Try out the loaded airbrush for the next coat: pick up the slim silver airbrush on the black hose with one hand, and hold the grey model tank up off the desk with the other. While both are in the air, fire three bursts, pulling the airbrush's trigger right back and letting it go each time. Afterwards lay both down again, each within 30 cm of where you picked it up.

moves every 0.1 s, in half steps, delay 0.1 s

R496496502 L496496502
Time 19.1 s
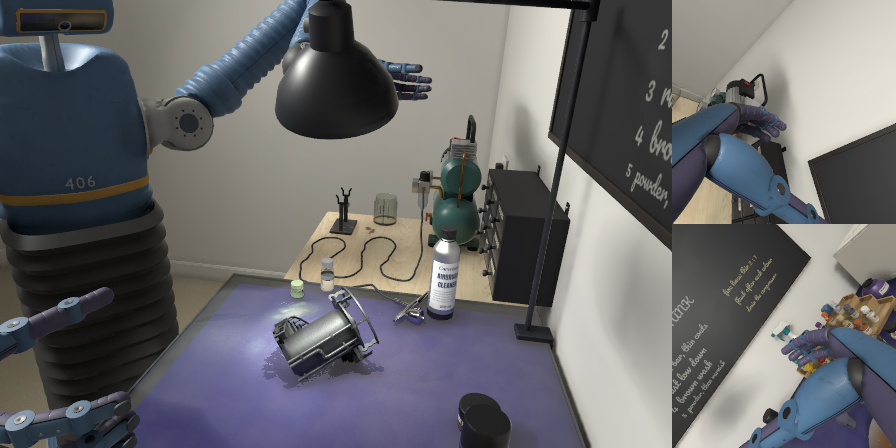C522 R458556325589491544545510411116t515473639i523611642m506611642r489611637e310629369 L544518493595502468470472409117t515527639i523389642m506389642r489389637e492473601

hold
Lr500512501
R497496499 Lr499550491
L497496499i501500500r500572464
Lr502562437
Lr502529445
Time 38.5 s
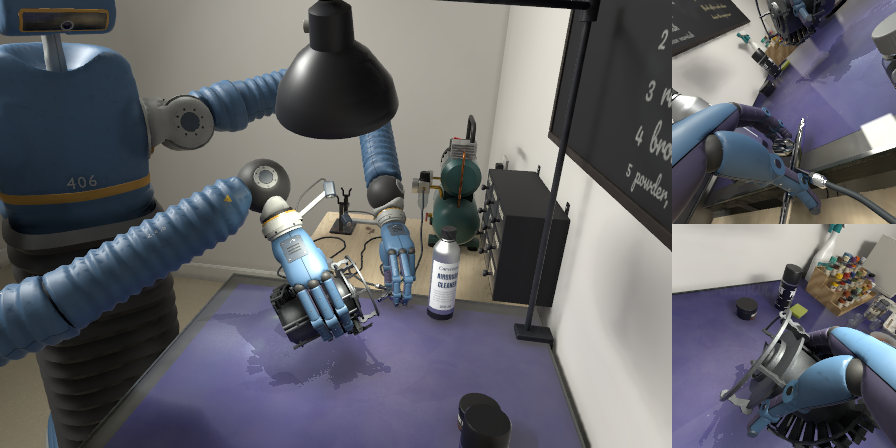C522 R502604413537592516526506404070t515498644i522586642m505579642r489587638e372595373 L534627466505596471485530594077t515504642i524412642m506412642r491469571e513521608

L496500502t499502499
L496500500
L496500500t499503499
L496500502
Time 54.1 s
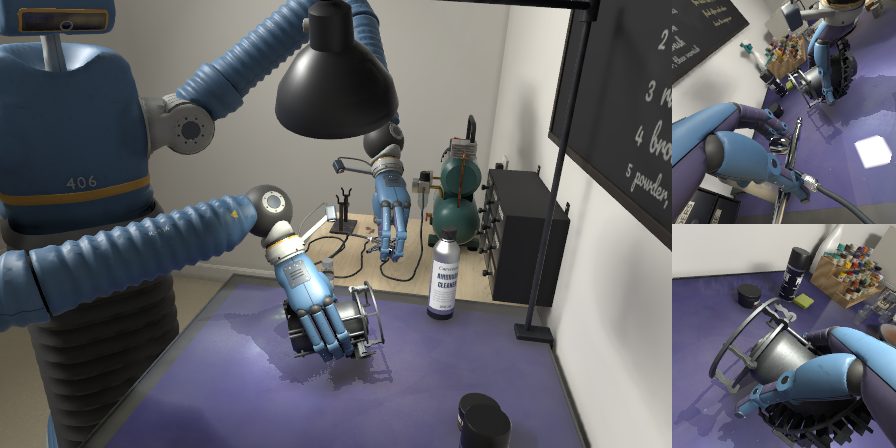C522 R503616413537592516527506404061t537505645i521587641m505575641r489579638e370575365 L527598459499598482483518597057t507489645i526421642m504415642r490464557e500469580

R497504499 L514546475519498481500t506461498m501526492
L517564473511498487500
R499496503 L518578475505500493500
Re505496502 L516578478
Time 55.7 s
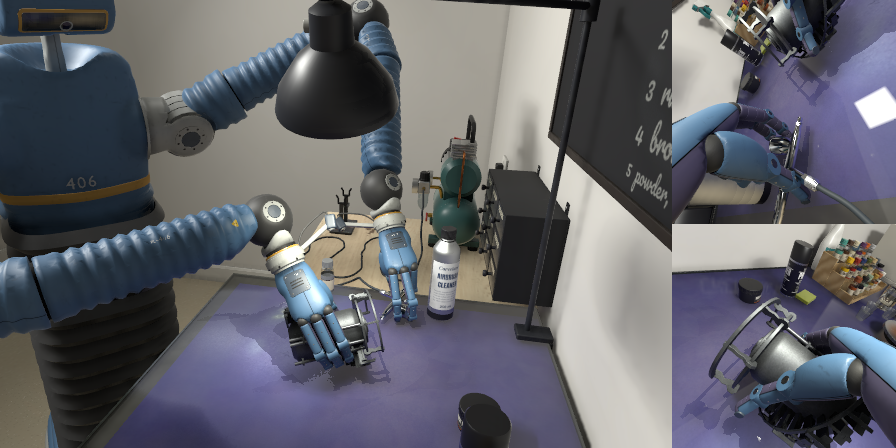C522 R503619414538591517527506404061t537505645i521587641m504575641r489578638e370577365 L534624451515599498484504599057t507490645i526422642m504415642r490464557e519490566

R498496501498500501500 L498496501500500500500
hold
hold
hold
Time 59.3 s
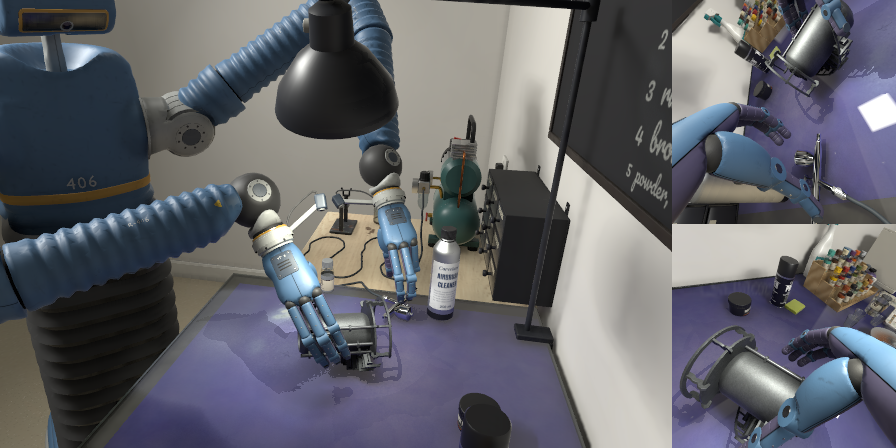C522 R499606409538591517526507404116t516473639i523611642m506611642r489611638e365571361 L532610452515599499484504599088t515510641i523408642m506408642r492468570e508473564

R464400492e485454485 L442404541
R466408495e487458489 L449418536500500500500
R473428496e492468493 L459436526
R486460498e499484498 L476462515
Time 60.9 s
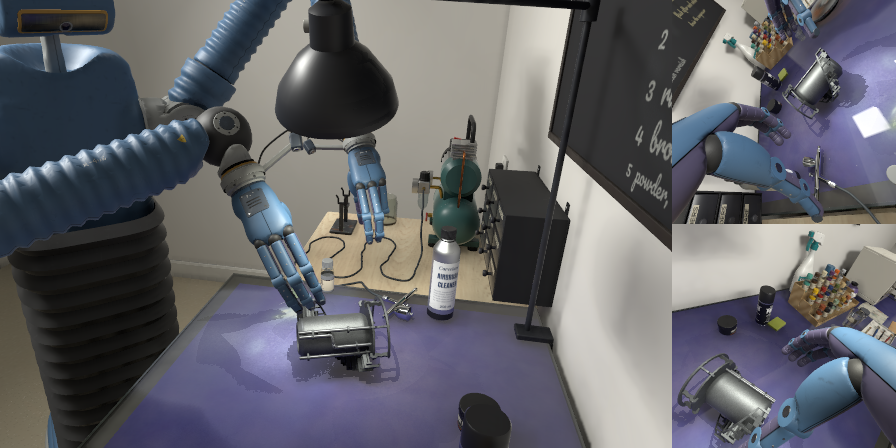C522 R490583406538591517526507404116t516473639i523611642m506611642r489611638e360559356 L518587462515599498484504599087t515510641i523408642m506408642r492468570e480447567

hold
hold
hold
hold
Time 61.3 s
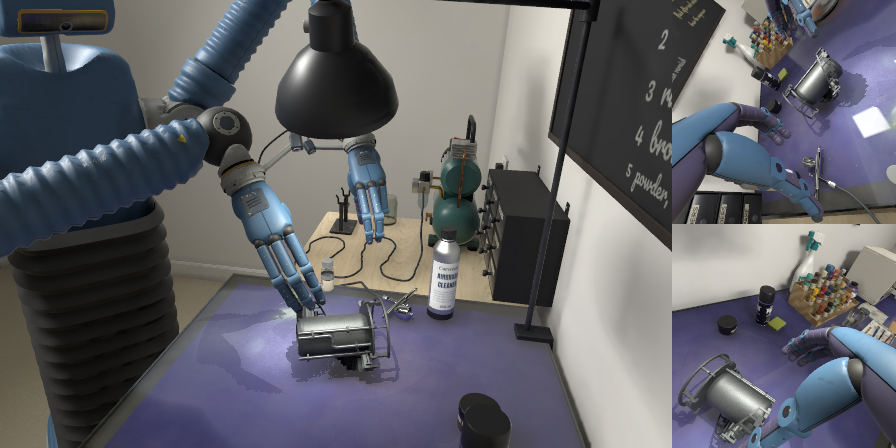C522 R490583406538591517526507404116t516473639i523611642m506611642r489611638e360559356 L518587462515599498484504599087t515510641i523408642m506408642r492468570e480447567

hold
hold
hold
hold
hold
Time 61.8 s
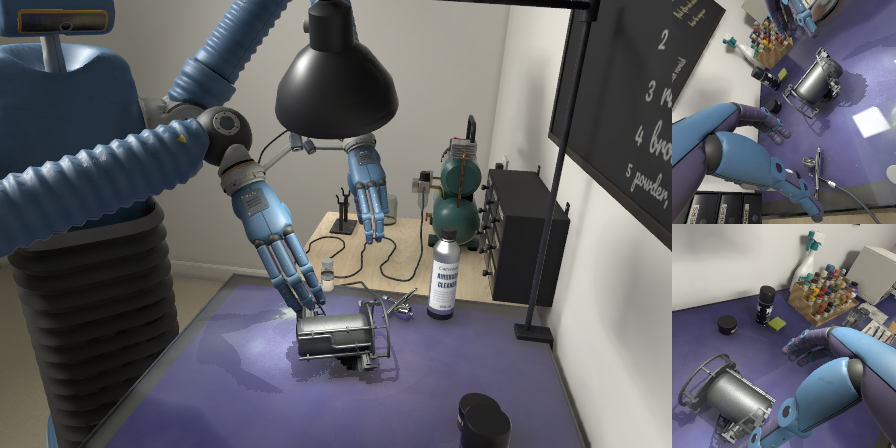C522 R490583406538591517527507404116t516473639i523611642m506611642r489611638e360559356 L518587462515599498484504599087t515510641i523408642m506408642r492468570e480447567

hold
hold
hold
hold
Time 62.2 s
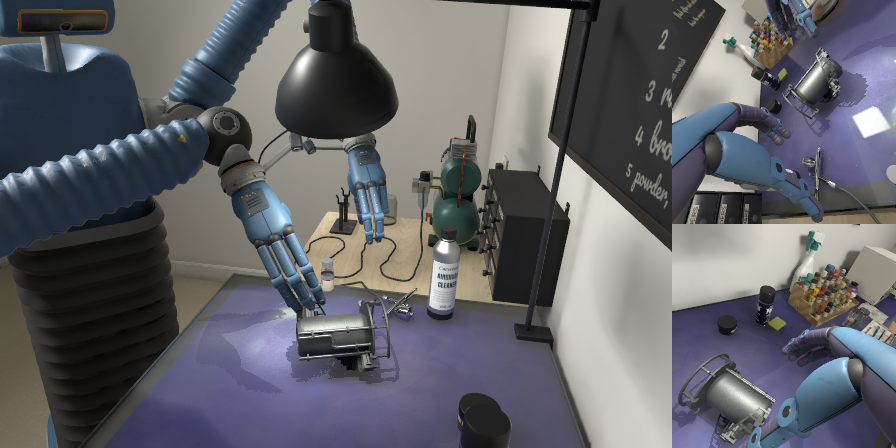C522 R490583406538591517527507404116t516473639i523611642m506611642r489611638e360559356 L518587462515599498484504599087t515510641i523408642m506408642r492468570e480447567

done
